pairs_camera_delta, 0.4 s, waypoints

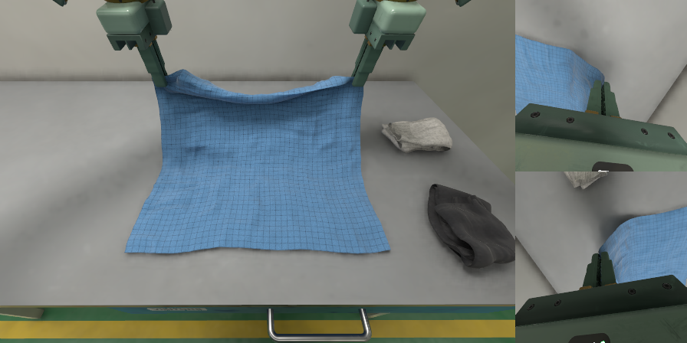R 188 -174 389, -1 58 81, -1 81 -58, 4. L -181 -175 392, 1 58 81, 1 -81 58, 3. Base. Head 0 50. Camera 484, 0 -64 -77

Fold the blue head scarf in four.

R: position x=+0 y=+0 z=-1 grip=-3 | L: position x=+0 y=+0 z=-1 rotation rx=+0.8 ry=+0.0 rz=+0.1 grip=-3 | base forward=+23 left=+1 turn_left=+0.0
